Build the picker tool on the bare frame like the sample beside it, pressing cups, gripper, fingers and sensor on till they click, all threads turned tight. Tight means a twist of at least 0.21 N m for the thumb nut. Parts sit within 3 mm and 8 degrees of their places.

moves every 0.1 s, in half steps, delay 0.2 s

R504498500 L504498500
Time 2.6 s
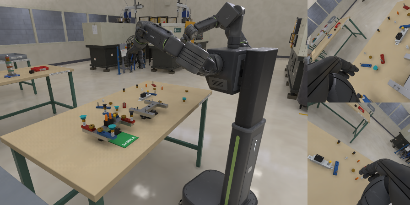C521 R543546598500600500436500577081t513490603i518589604m503590605r489590602l476588586e627485610 L477543501500600500564500423080t513510603i518411604m503411605r489410602l476412586e536524428

hold
Ri501500500r500491501l500498501
Rm501500500r500464495l502480506
Ri502500500m502500500r502447473l505455497
Rr502458456l506449473
Rr502481463l503469461
Rl501491471
Rl500500487
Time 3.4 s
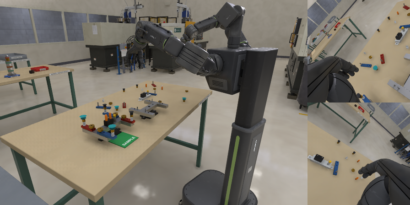C521 R543546598500600500436500577081t513490603i520589604m505590605r491536576l481542582e627485610 L477543501500600500564500423080t513510603i518411604m503411605r489410602l476412586e536524428

Rr500501496l501500495
B502499504
Rr500500498 B508498515
B516496531
B524495545
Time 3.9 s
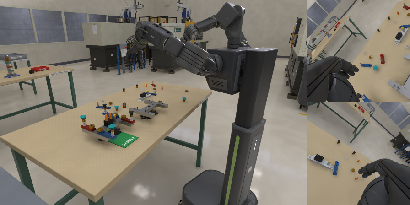C521 R542546598500600500436500577081t513489603i520589604m505590605r491534556l482533551e626485610 L478543501500600500565500424080t513510603i518411604m503411605r489410602l476412586e536524428

B531494557
R498502504 B536493566
B539493572
B540493575
B540493573
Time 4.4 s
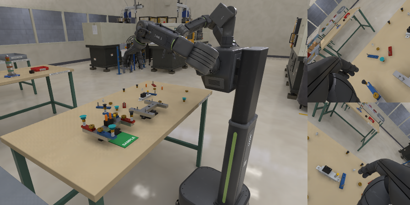C521 R523546596500600500424500564081t513489603i520589604m505590605r492533556l482533550e603485621 L476543488500600500577500436080t513510603i518411604m503411605r489410602l476412586e545524427

B537493568
B532494560
B526495549
B519496535
B510497520
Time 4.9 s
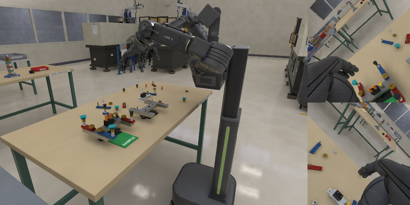C521 R494546586500600500410500543081t513489603i520589604m505590605r492533556l482533550e566485631 L476543470500600500590500457080t513510603i518411604m503411605r489410602l476412586e560524428

hold
hold
hold
hold
hold
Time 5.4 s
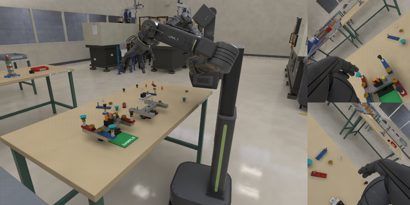C521 R488546581500600500407500537081t513489603i520589604m505590605r492533556l482533550e556484632 L477543465500600500593500464080t513510603i518411604m503411605r489410602l476412586e564524429

hold
hold
hold
R488526500500494500500t500502501i500495501m500498500
R468554499500488500500t500507501i500490501m500492500
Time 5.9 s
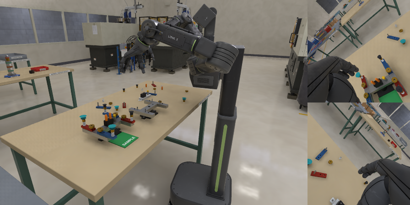C521 R488546581500600500407500537081t513489603i520589604m505590605r492533556l482533550e556485632 L477543465500600500593500464080t513510603i518411604m503411605r489410602l476412586e563524429

R448588498500480500500t500511501i500486501m500488500
R438604496500476500500t500512501i500488500m500488500
R434614496500474502500t500512500i500491500m500488500e426580506
R432616496500474502500t500504500i500497500m500495500
R432618496500474502500t500504500i500498500m500495500e428604510
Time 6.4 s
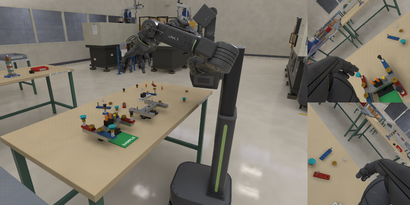C521 R480558581501600500404501528063t513500605i520574606m505578605r492533556l482533550e548491632 L477543465500600500593500464080t513510603i518411604m503411605r489410602l476412586e563524429

R430618496498474502500t500505500i500498500e434612508
R430620496498474502500t501520498i499490499m500491498r500501498l500501498e440614502
R430620496498472502500t500502500i500499500m500499500r500501500l500501500e446622500
R430620496500472502500i500502500e454618491
R432620496500474502500r500500501l500500501e459612479
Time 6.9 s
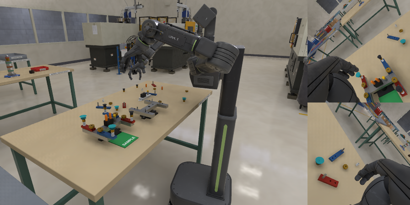C521 R465582580501600500400501510042t513513605i520567605m505568605r492534555l482533550e534512633 L477543465500600500593500464080t513510603i518411604m503411605r489410602l476412586e563524429

R432620496500474504500e463606465
R432614496500474504500e469604459
R442598498500478504500e475588457
R454576497500482502500
R474546499
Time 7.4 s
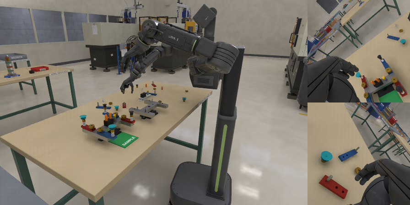C521 R450608579501600500400501491047t513509605i520569605m505569605r492534556l482533550e525535629 L477543465500600500593500464080t513510603i518411604m503411605r489410602l476412586e563524429

R488522500
hold
hold
hold
hold
